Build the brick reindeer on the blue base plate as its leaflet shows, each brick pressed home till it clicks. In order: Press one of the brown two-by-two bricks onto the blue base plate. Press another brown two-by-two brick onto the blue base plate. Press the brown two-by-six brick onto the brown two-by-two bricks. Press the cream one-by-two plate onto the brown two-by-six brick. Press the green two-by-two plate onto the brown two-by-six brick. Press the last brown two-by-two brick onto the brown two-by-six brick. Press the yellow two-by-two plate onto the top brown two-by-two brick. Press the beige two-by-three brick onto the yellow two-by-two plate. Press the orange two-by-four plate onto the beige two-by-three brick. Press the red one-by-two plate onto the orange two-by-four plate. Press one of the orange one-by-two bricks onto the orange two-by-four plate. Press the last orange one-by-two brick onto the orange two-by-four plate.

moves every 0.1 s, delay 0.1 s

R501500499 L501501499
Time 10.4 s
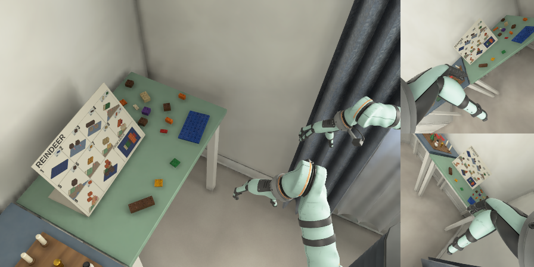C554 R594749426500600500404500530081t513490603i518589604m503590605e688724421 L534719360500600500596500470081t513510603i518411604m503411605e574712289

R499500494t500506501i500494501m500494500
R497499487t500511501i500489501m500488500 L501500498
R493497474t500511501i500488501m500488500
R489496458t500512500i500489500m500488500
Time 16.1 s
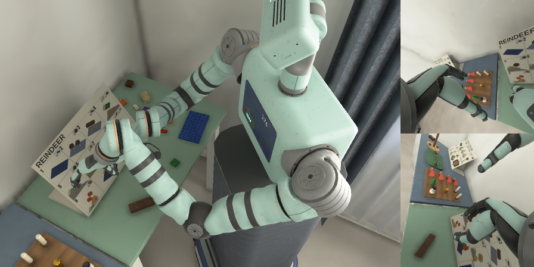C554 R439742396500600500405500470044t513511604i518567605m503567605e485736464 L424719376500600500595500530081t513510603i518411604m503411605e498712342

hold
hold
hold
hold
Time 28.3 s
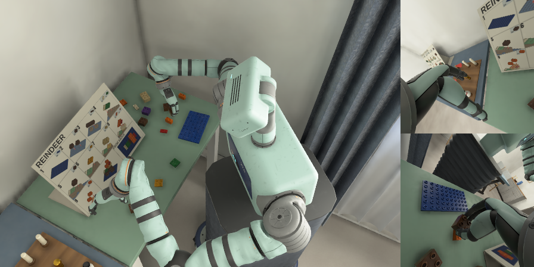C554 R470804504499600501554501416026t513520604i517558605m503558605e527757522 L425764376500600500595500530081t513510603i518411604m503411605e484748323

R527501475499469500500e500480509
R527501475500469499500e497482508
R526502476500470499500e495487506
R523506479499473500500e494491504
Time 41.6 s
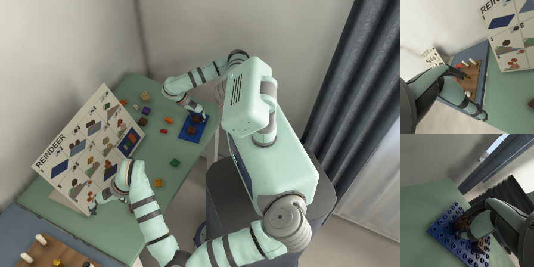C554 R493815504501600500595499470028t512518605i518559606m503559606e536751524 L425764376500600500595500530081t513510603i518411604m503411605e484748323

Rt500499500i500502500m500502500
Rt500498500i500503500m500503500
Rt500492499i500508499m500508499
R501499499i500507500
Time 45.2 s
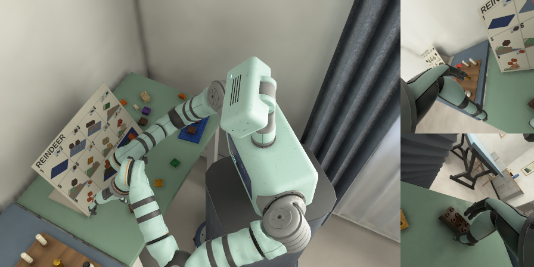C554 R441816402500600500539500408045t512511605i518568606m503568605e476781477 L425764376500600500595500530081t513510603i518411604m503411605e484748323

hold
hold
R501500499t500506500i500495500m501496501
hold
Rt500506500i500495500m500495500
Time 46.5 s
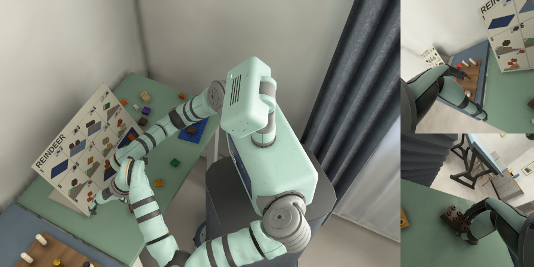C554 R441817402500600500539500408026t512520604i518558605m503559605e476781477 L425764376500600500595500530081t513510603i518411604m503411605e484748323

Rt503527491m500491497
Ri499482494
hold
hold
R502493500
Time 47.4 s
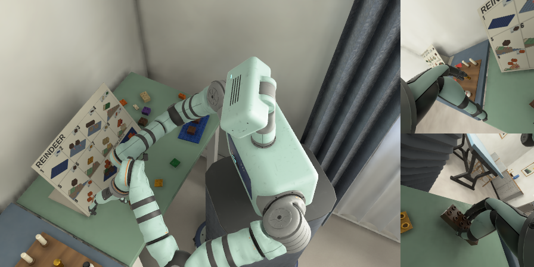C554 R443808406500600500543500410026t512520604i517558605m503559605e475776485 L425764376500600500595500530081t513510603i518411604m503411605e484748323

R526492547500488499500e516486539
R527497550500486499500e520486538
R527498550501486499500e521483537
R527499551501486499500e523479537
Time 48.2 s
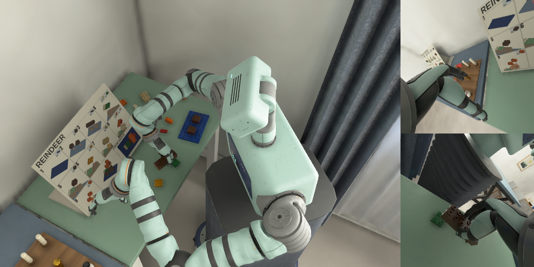C554 R466803449500600500573500432026t512520604i517558605m503559605e498760517 L425764376500600500595500530081t513510603i518411604m503411605e484748323

R527498550501486499500e531472524
R527498551501486499500e532473520
R528499551501486499500e533472517
R528499550501486499500e534473514
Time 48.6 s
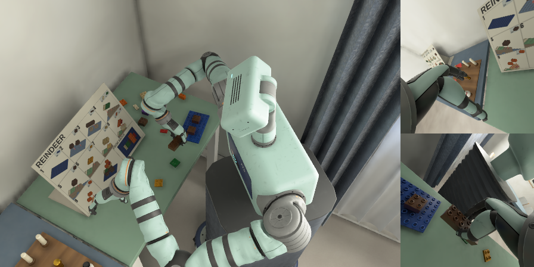C554 R477802472500600500586499448026t512520604i517558605m503559605e514749526 L425764376500600500595500530081t513510603i518411604m503411605e484748323

R527500549501486500500e533475510
R524505544502488500500e529484505
R520510536502490499500e523494501
R512514522501494499500
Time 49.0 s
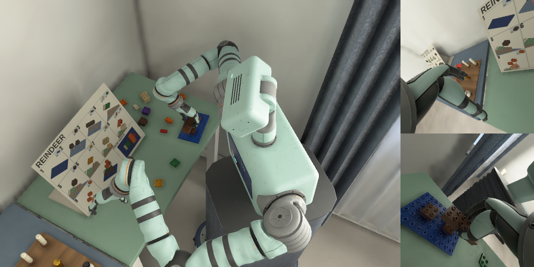C554 R488802492500600500594500465026t512520604i517558605m503559605e529743528 L425764376500600500595500530081t513510603i518411604m503411605e484748323

R505514509
R503509502501499500500
R502503500
hold
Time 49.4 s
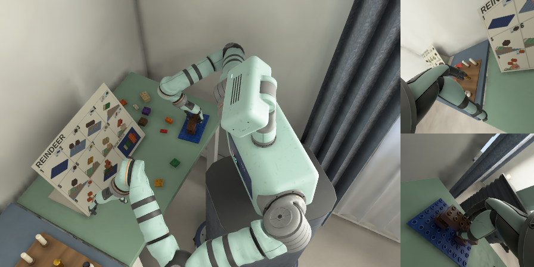C554 R490807496501600500595499469026t512520604i517558605m503559605e530745527 L425764376500600500595500530081t513510603i518411604m503411605e484748323

hold
R501503501501500500500
R500506502
R500506501501500500500
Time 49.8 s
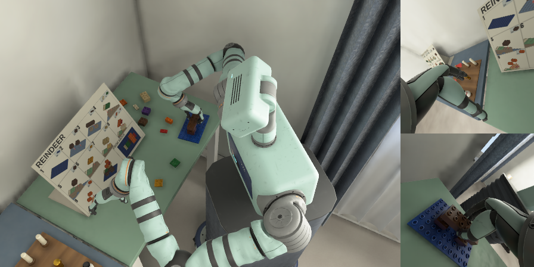C554 R490808496501600501595499469026t512520604i517558605m503559605e530746527 L425764376500600500595500530081t513510603i518411604m503411605e484748323

R501505500
R501504499
R501504499
hold
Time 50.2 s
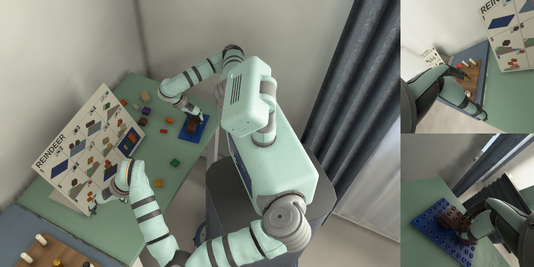C554 R490809496501600502595500469026t512520604i517558605m503559605e530747527 L425764376500600500595500530081t513510603i518411604m503411605e484748323

hold
R501503500t502531488i500479493m501490497
R501506500t504539481i500473489m501486495
R501509500t505540480i499472488
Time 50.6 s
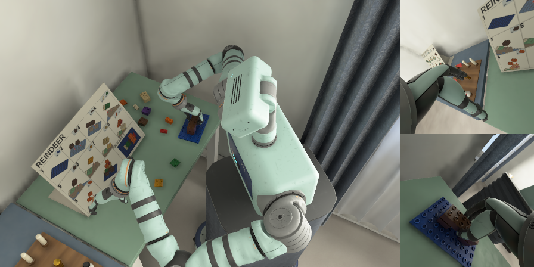C554 R490810496501600502595500469025t512520604i517558605m503558605e530748526 L425764376500600500595500530081t513510603i518411604m503411605e484748323

R501510500t505541479i500471487m501484494
R501510500t506541478
R501510500
R502511501
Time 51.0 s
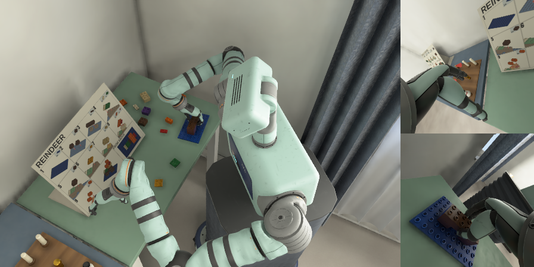C554 R490811496501600502595500469025t512521604i518558605m504558605e530748526 L425764376500600500595500530081t513510603i518411604m503411605e484748323

hold
hold
hold
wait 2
R501501501t502523493i500485496m500492498
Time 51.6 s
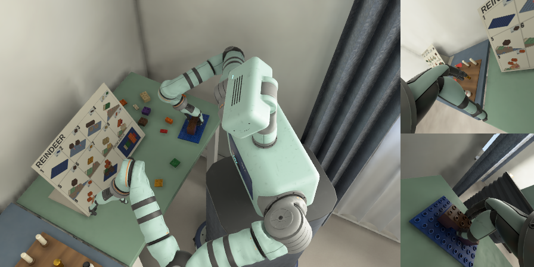C554 R490811496501600502595500469025t512520604i517557605m504558604e530749526 L425764376500600500595500530081t513510603i518411604m503411605e484748323

Rt500501500i500499500m500499500
Rt500499500i500501500m500501500
R501502500500500500500t500499500i499501500m500501500
Rt500499500i500501500m500502500
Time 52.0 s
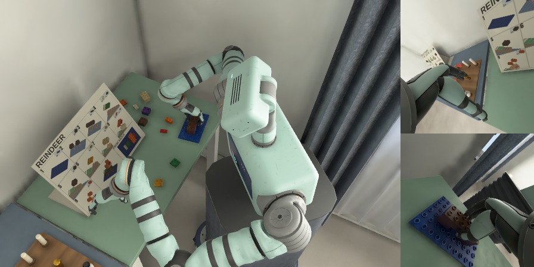C554 R490811497501600502595499469030t512517604i518559605m504560605e530748526 L425764376500600500595500530081t513510603i518411604m503411605e484748323

Rt500498500i500502500m500502500
Rt501491500i500509500m500508500
R501498499t501492500i500509500
R501486499t501496500i500505500m499505500
R501474500
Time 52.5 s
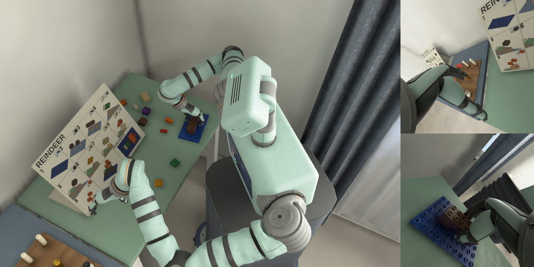C554 R490810497501600502595499469045t512510604i518568605m504567605e530745527 L425764376500600500595500530081t513510603i518411604m503411605e484748323

R502473499
R501478499
R501488500
hold
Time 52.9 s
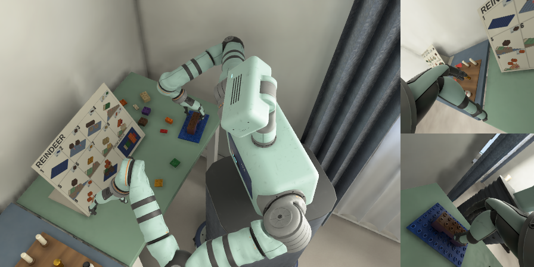C554 R490799497501600502595500469045t513510604i518568605m503568605e529737529 L425764376500600500595500530081t513510603i518411604m503411605e484748323

R501500499
hold
hold
Rt500498501i500503501m500496499
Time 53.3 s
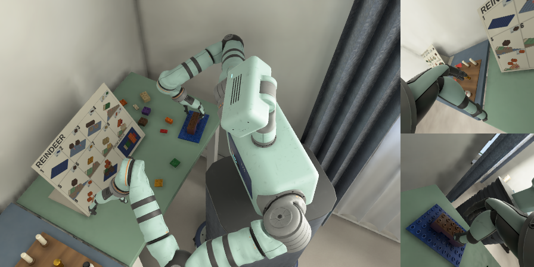C554 R490798497501600502595499469045t513510604i518568605m503568605e529737530 L425764376500600500595500530081t513510603i518411604m503411605e484748323

R501501500t500492501i498510501m500485491
Rt500485500i496517499m501474476
Rt500483498i496517497m502475465
Rt500487498m502487470
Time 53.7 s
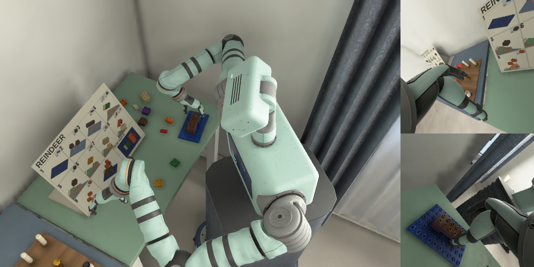C554 R490799497501600502595499469053t513497605i514584605m504542581e529737530 L425764376500600500595500530081t513510603i518411604m503411605e484748323

Rm501495482
Rm500499493
Rm500499497
hold
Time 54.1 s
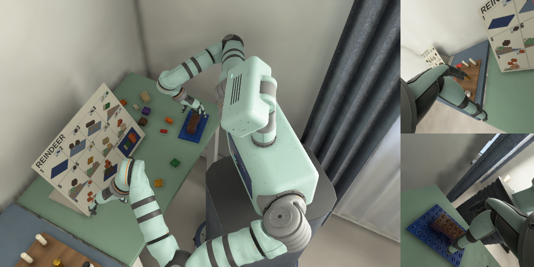C554 R490799497501600502595499469061t513490603i513589603m505537563e529737530 L425764376500600500595500530081t513510603i518411604m503411605e484748323

hold
R496501501500504500500t500503501i499494501
R490502504500510500500t500508501i499486494e497505499
R481504507500518500500t500510497i500482487e495507499
R473505511501525500500t500512491i500487488
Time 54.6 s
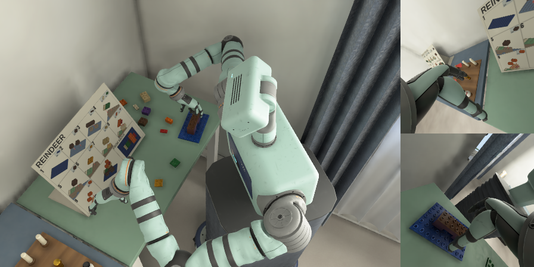C554 R485799499502600501589499454045t513497604i513573598m505537563e527739529 L425764376500600500595500530081t513510603i518411604m503411605e484748323

R469505512501529500500t500511487i500497494
R468505512502531501500t500510489i500498498
R467505513502531501500t500506501i501493498m500500499
R467505513501531501500t500498501i500499499
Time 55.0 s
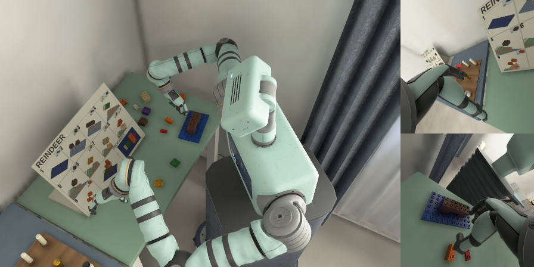C554 R471801504504600502560499420029t513510593i513567591m505537563e522742529 L425764376500600500595500530081t513510603i518411604m503411605e484748323

R467505513501531501500t500502498i500498500
R467506513501531500500t500501495i500503501e490512496
R467506513501531500500e489513495
R467505512502531500500m500500501
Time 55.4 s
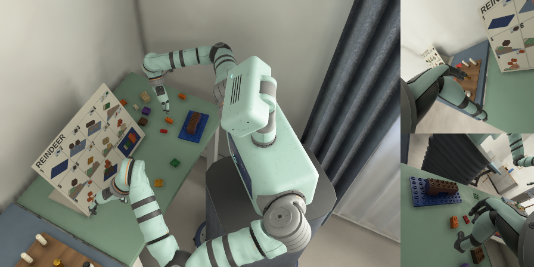C554 R456804510505600501517500401029t513511591i513567592m505537562e517747527 L425764376500600500595500530081t513510603i518411604m503411605e484748323

R467505512502531500500
R468505513501532501500
R467505513501531501500
R467505513501531500500
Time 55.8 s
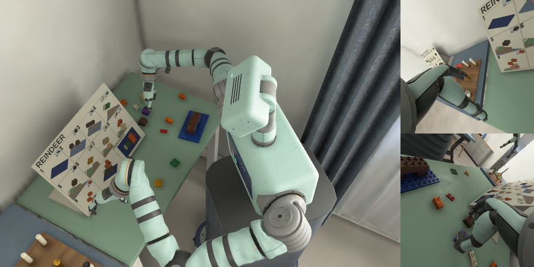C554 R441806516507600499470501405029t513511591i513568592m505537563e512750525 L425764376500600500595500530081t513510603i518411604m503411605e484748323

R467506513501531500500
R468506513501531500500
R472507512501528500500
R477509509501524500500
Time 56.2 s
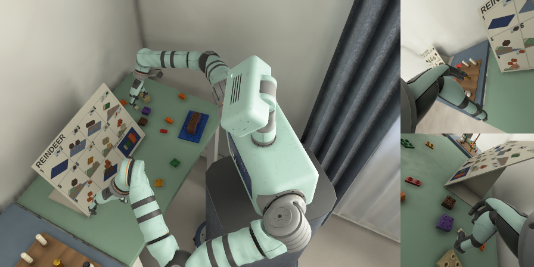C554 R427809522507600496431502428029t513511591i513568592m505537563e506753523 L425764376500600500595500530081t513510603i518411604m503411605e484748323

R485510505501516501500
R493510503501507501500
R498507501501503501500
hold
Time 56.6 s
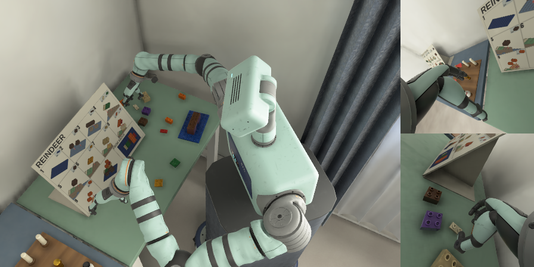C554 R422812524507600495421502439029t513511591i513568592m505537563e504755521 L425764376500600500595500530081t513510603i518411604m503411605e484748323

hold
hold
R503513500500499500500t500505500i500495500
R505524501
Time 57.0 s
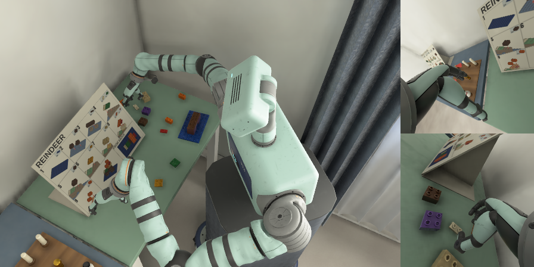C554 R422815524506600496421502439028t513512591i513567592m505537563e504756521 L425764376500600500595500530081t513510603i518411604m503411605e484748323

R504523501501499500500i500495500
R502517500t501503500i501496500
R501509499
Ri500498500
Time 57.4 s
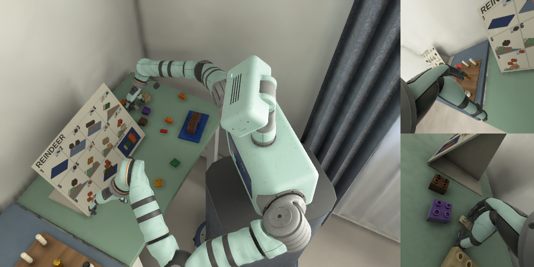C554 R423822524506600496421503438020t514517591i514561591m505537563e503760518 L425764376500600500595500530081t513510603i518411604m503411605e484748323

Rt500502500
Rt500499500
Rt500502499i501495499m500500498
Rt500504498i501493498m500500497
Rt500505499i501493499
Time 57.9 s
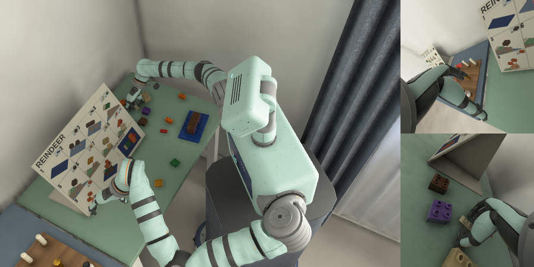C554 R423822524506600496421503438017t514518590i514558591m505537562e503760518 L425764376500600500595500530081t513510603i518411604m503411605e484748323

Rt501505499i501495499m500500497
Rt501504500i501496500m500500497
Rt500504500i500497500
Rt500504500i500496500m500500497
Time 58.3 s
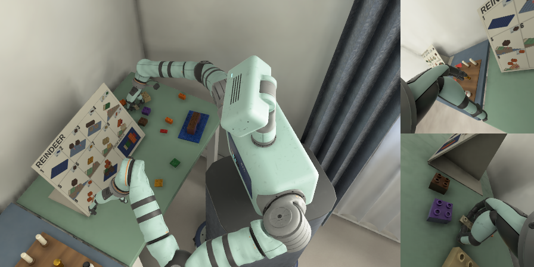C554 R423822524507600497421503438007t515524589i516551590m505537558e503760518 L425764376500600500595500530081t513510603i518411604m503411605e484748323

Rt500504499i500496499
Rt501504499i501495499m500500498
Rt501505499m500500498
Ri501495498m500500498
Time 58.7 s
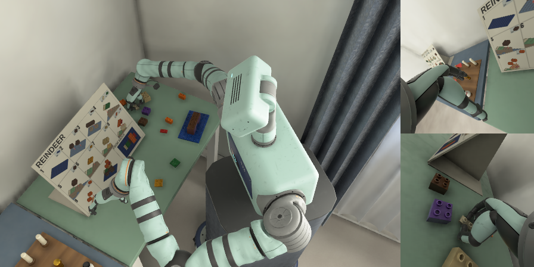C554 R423822524507600497421503438005t515526590i515550591m505537555e503760518 L425764376500600500595500530081t513510603i518411604m503411605e484748323

Rt501506498i501494498
Rm500501499
R501497499m500501499
R501479500
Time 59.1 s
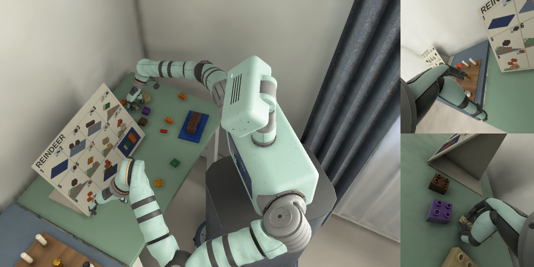C554 R423822524507600497422503438006t515526590i516550591m505538553e503760518 L425764376500600500595500530081t513510603i518411604m503411605e484748323

R501460500
R502456499
R501461499
R501477500
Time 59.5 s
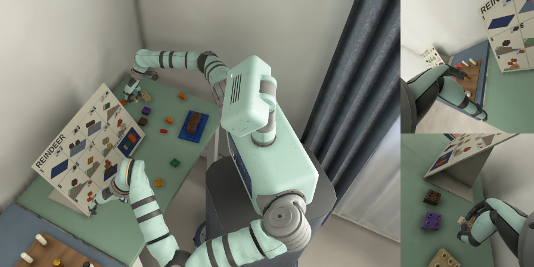C554 R423804524506600497421503438006t515526590i516549591m505538553e507750524 L425764376500600500595500530081t513510603i518411604m503411605e484748323

hold
hold
R501500499
hold
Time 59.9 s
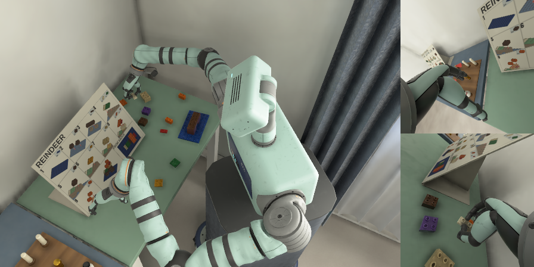C554 R423802524507600497421503438006t515526590i516549591m505538553e507749524 L425764376500600500595500530081t513510603i518411604m503411605e484748323

B499501499
B495506490
B487515473
B480525457
